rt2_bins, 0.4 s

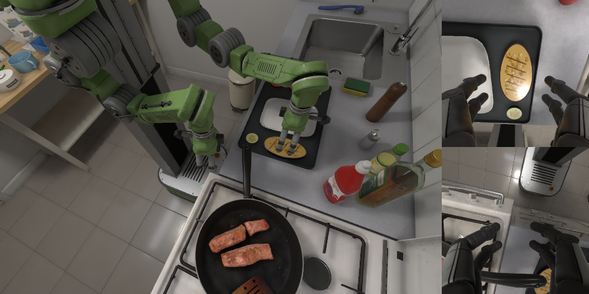R 360 -218 98, 0 0 -100, -25 97 0, 49, tips 18 -33 146, 18 33 146, -18 33 146, -18 -33 146. L 577 -46 83, 0 0 -100, 2 -100 0, 99, tips 18 57 146, 18 -58 147, -18 -58 147, -18 58 147. Base. Camera 561 -468 681, -27 44 -86, 92 39 -9

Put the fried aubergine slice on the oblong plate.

0 128 128 128 128 128 128 155 128 128 128 128 128 128 128 128 128 128 128 128 128 127 94 128 128 128 84 128 126 129 128 132 129 128 132 129 128 124 129 128 128 128
